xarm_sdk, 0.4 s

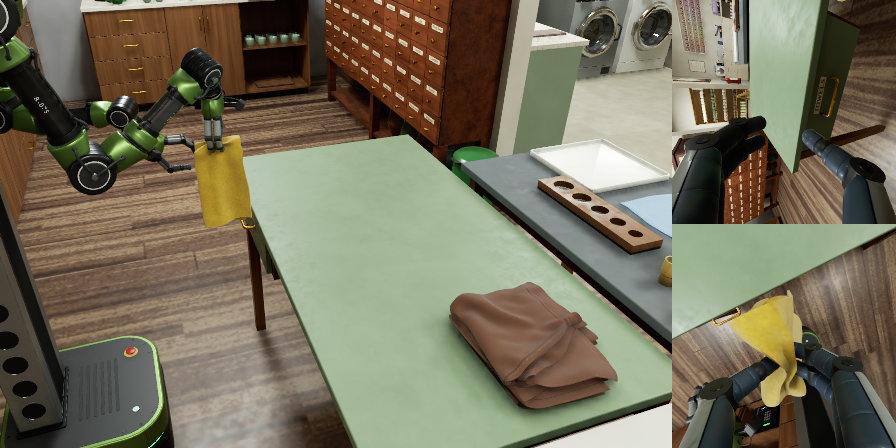R 508 -77 1077, 0 0 -100, -35 -94 0, 6, tips 0 -11 143, 12 11 145, -12 13 146. L 449 148 951, 88 0 -47, -47 0 -88, 39, tips 0 29 146, 12 -28 146, -12 -28 147. Base. Camera 320 -1504 1687, 29 80 -52, 94 -34 0
right.set_servo_cartesian([507.8, -77.2, 1077.2, 179.8, -0.1, -20.3])
right.set_gripper_position(43)
right.move_thumb(0.0, -11.4, 143.2)
right.move_index(11.5, 10.9, 145.3)
right.move_middle(-11.5, 13.2, 145.6)
left.set_servo_cartesian([448.6, 147.8, 951.0, -118.1, 0.2, -90.2])
left.set_gripper_position(264)
left.move_thumb(0.0, 28.7, 145.5)
left.move_index(11.5, -27.5, 146.5)
left.move_middle(-11.5, -27.6, 146.7)
base.move(0.0, 0.0, 0.0)

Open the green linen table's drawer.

right.set_servo_cartesian([508.2, -77.5, 1077.2, 179.8, -0.1, -20.4])
right.set_gripper_position(0)
right.move_thumb(0.0, -0.5, 138.3)
right.move_index(11.5, 2.4, 141.8)
right.move_middle(-11.5, 3.3, 141.7)
left.set_servo_cartesian([448.9, 147.6, 950.9, -118.1, 0.2, -90.1])
left.set_gripper_position(266)
left.move_thumb(0.0, 28.0, 145.5)
left.move_index(11.5, -27.7, 146.5)
left.move_middle(-11.5, -27.0, 146.6)
base.move(0.0, 0.1, 0.0)
